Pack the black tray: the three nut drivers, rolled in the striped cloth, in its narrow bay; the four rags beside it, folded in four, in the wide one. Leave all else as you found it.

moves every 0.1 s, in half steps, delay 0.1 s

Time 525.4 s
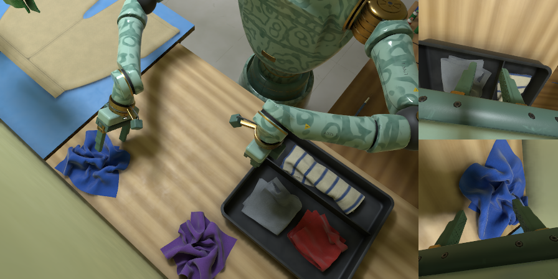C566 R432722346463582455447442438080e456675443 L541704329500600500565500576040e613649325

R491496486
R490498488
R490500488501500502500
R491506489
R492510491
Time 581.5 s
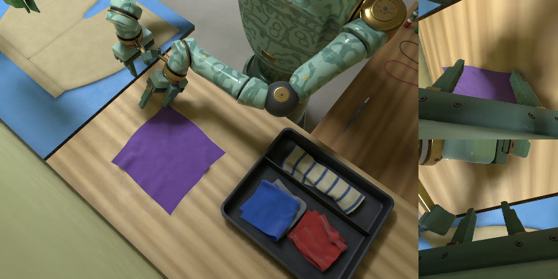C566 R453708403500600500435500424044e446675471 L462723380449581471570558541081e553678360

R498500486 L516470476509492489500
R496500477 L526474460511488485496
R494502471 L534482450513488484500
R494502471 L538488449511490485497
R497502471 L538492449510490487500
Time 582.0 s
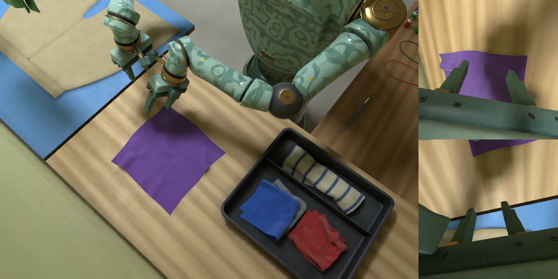C566 R452708398501600500436500424044e447676467 L467717372461588475572547551066e555674356

R498504470 L537494448508490488496
R497504469 L537496445509492489500
R498504467 L537498445509492489496
R499506464 L537498445508490488500
R499508464 L536498446510490487500
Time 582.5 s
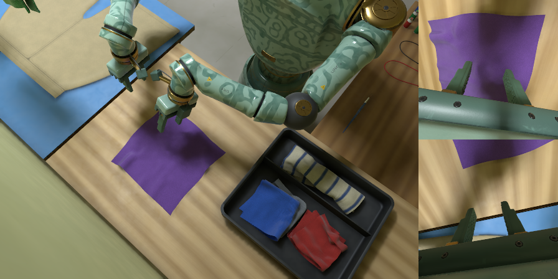C566 R450709389500600500436500424044e449676458 L478716357473594480572534561055e562672347

R501510460 L534500445511492485500
R502512456 L533502443511492488495
R505514454 L532504444511492488500
R506518451 L532506444512490487497
R509522448 L529508444511490488500
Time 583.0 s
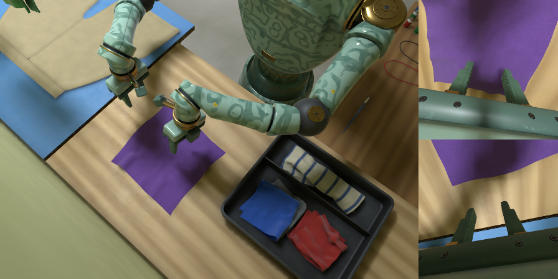C566 R450713378500600500436500423044e455678447 L487716341486598489570518569050e567670343

R510524447 L529508444511492488500
R510524447 L526508447509494489500
R510522453 L521508454508494491497
R509516464 L516506466506494492500
R506510476 L510504478503496495500
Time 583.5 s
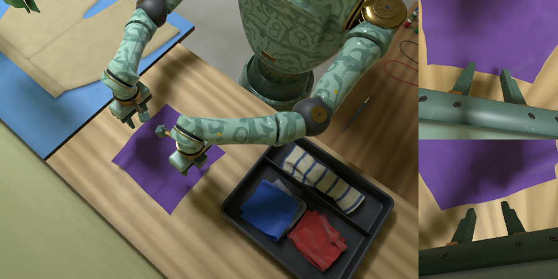C566 R453720363500600501436500423044e466679431 L494719325498600499565502576044e566668343

L505502490
R500498497
hold
hold
R501500502
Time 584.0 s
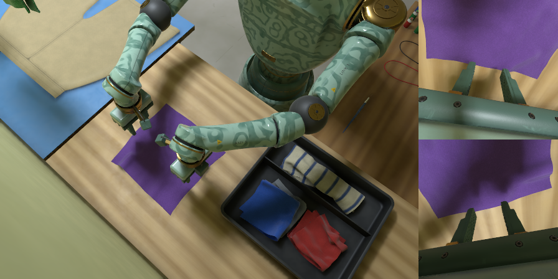C566 R453720360500600500436500423044e467679430 L495720323499600500565500576044e565668343

hold
R500502500 L501502502
R500508500 L502508499
R500514500 L500514497
R498520501 L499518498
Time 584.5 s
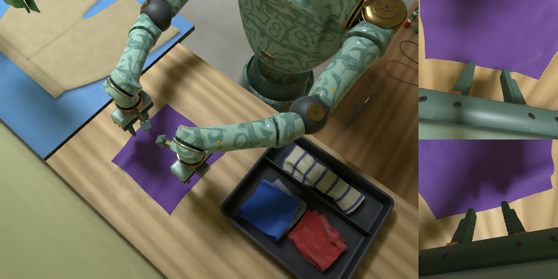C566 R453722360499600500436500423044e467679430 L495721323499600500565500576044e565669343

R498524501499502498500 L500522500499502498500
R500526500 L500524500
R500524500 L500522500
R500522500 L502520499
R498518501500502500500 L500516500
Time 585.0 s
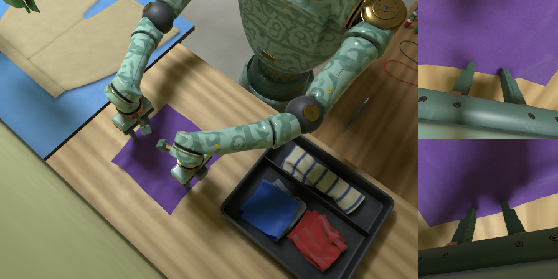C566 R452729360500600500435500424044e468682430 L495728323500600500565500576044e564671345

R500512500 L499512498
R500506500 L500506500
R501502502500500500497
hold
hold
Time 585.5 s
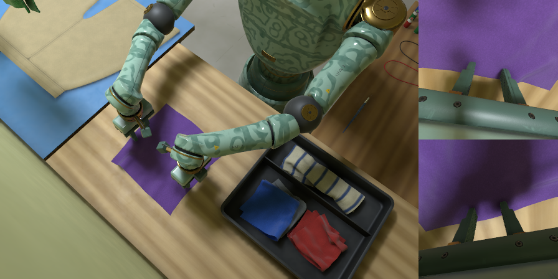C566 R452732360500600500434500425041e469683430 L495730322500600500565500576044e564673346

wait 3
R500500500500500500503 L500500500
R500502500 L500502500
R501504502 L501504502
R501506502500500500497 L501506502
R501506502500500500493 L501506502502502499495
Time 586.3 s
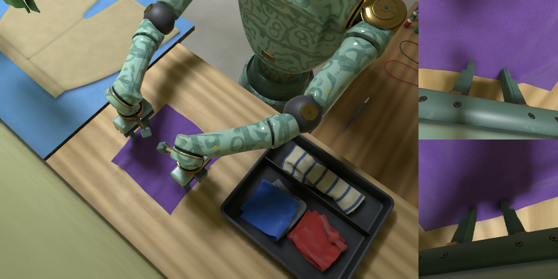C566 R452732360500600500434500425044e469683430 L495731322500600500565500576044e563673346

hold
R503506503502500499495 L504506502500500500495
hold
R503506503500500500496 L504506502502500499495
R504506505 L504506505
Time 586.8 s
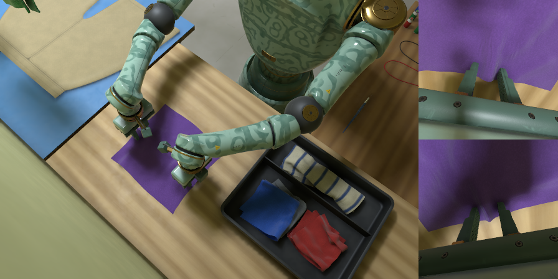C566 R452732360500600500434500424028e469683430 L495731323500600500566500575030e564673346

R504506505500500500495 L504506505502500499495
R504506505
R503508503502500499495 L503506503500500500495
R501508504 L504504505
R502506506500500500496 L504506505502500499495
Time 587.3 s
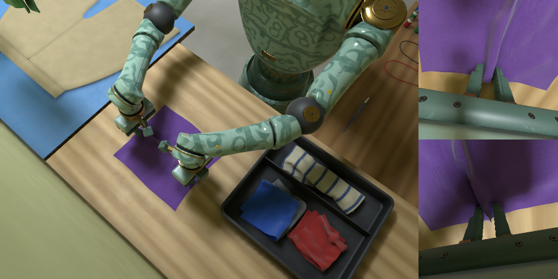C566 R453732361500600500435500424018e469684431 L496731323500600500566501575020e565674345

L504506505
R501508504502500499496 L504504505502500499495
R504508505
R502508506500500500497 L504506502500500500496
R502506506
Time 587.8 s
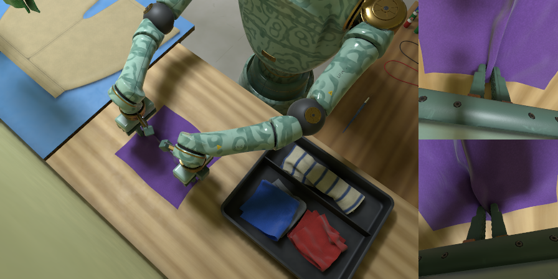C566 R454732361500600500435500424006e468685432 L496731324500600500566500575011e566674345

R501508504502500499495 L505506503500500497495
R501508504 L504506505500500497495
L503506503500500500495
R501508504
hold
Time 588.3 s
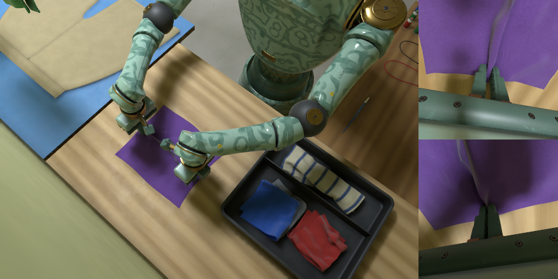C566 R454732362500600500435500424002e468685433 L497731325500600500566501575009e567674344

hold
R503496503 L501494502
R503482503 L501480502502500499500
R500464503 L500462500
R500454503 L501450502
R501450502 L501450502500498500500
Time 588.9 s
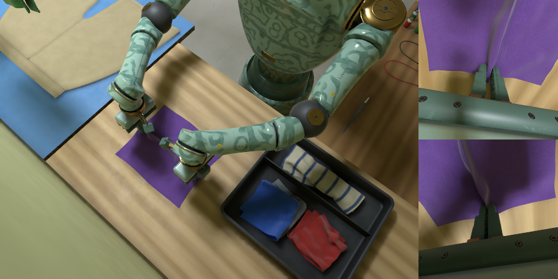C566 R454728362501600500435500424002e467684433 L497727325500600500566500575009e567673343

R500450500 L501450502
R500450500501498502500 L503450503502498499500
R501450502 L501448502
R501450502 L501450502
R498450501 L501452502
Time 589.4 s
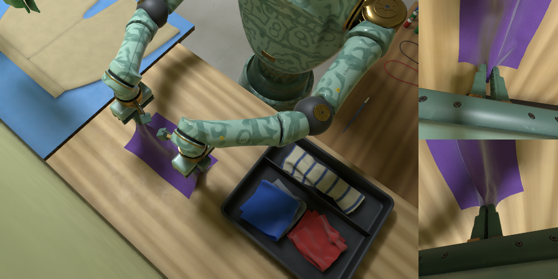C566 R454713362500600500435500424002e464675431 L497711325501600501565499576009e567664341

R500452500 L500454500
R502458499 L500458500
R499468498500498500500 L501468502
R500480500 L501480502
R500490500 L500488500500498500500
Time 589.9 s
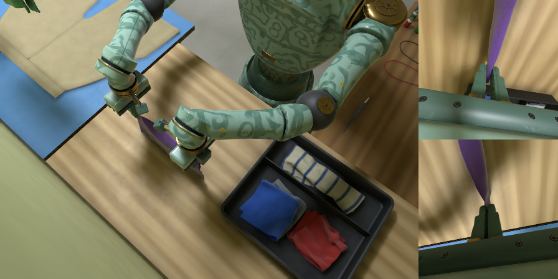C566 R454702362500600500436500424002e463668430 L497701325501600501565499576009e566658341

hold
hold
hold
L501500502
hold
